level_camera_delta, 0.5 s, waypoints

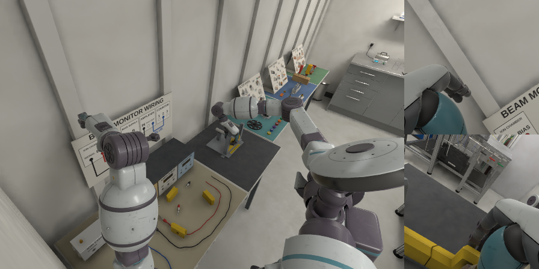R 283 998 1154, 1 100 1, 80 0 -60, 22, tips 22 36 153, 30 78 155, 6 78 155. L -292 504 541, -39 85 36, 63 53 -57, 119, tips 21 14 152, 30 -130 154, 6 -130 154. Base. Camera 1113, 5 64 77, 100 -9 0

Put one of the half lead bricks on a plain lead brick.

R500464499500503500518t499490500i500512500m500512500 L500499500t500500500 B500500500
